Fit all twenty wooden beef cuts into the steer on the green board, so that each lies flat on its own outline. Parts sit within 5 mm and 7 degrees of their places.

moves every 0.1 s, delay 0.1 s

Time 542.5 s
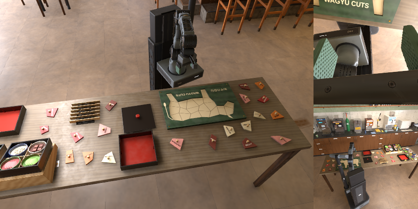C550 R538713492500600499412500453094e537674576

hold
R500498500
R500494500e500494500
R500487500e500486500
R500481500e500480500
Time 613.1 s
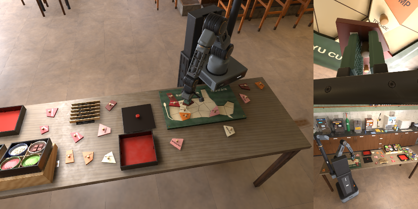C550 R545772477500600499442500418012e572647506

R500500499500500501500
hold
hold
B500500501
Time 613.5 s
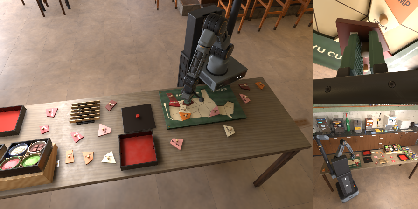C550 R545772477499600500442500418012e572647506

B498500506
B496500516
B493500529
B490500541
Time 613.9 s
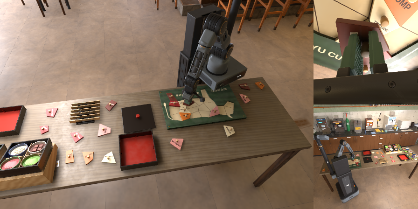C550 R547772477499600500445500417012e572647506

R501500500 B487499551
B484499560
B482499567
B481499573
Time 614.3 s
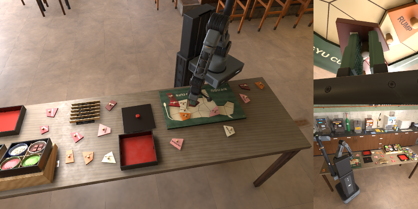C550 R556772475499600500458500409012e576647508

B480499577
B479498580
R500499500 B479498581
B479498580
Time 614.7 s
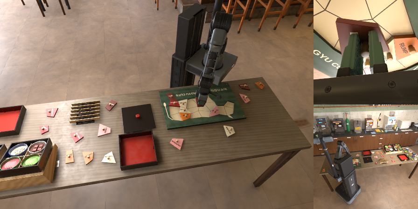C550 R570772475500600500480500402012e582647511

B480498575
B481499570
B483499564
B485499557
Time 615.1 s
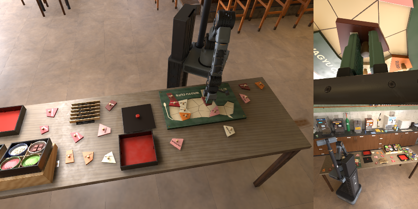C550 R583772478500600499502499400012e587647517

B487499548
B490499536
B494499525
R500500500 B497500514
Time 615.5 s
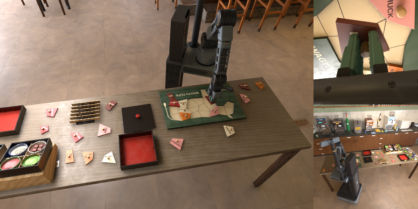C550 R590772481500600499515499401012e589647520

R499500500 B495500507
B484499511
B469499521
B455499529
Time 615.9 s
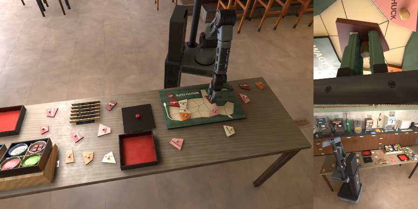C550 R589772483499600500519500402012e587647522

R499500500 B447498533
B445498537
B451498533
R501500500 B462499523
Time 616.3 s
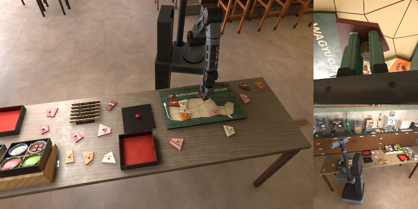C550 R576772490500600499529499404012e572647528

B478499513
R501500500
hold
hold
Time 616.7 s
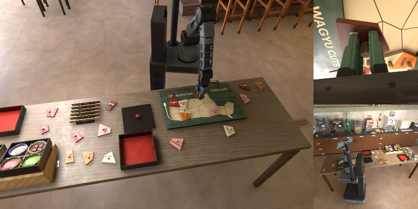C550 R570772492500600499532499405012e563647530

hold
hold
hold
hold
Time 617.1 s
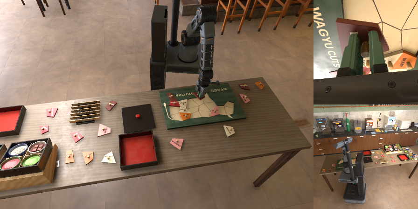C550 R571772492500600499532500405012e563647530

hold
R502512501
R504523502501501500500
R503525501
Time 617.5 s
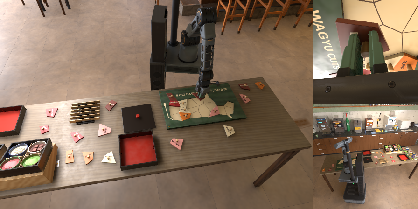C550 R571776492500600500532500405012e564648529

R501519500
R500513500
R500508500
hold
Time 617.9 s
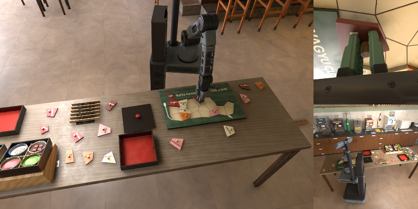C550 R572783492500600500532500405012e566654522

hold
hold
R500501500
R500504500499500500500
R500505500
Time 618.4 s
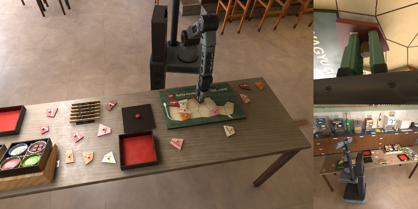C550 R572784492500600500532500405012e566655522

R500505501499500499500
R500505501
R499505500
R500503500
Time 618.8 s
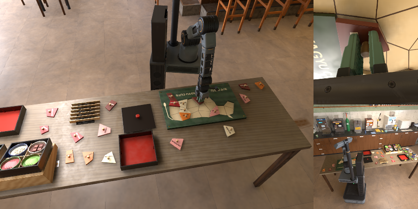C550 R572786492501600499532499405012e566656520

R500503501
R500503502
R500503502
R500501501
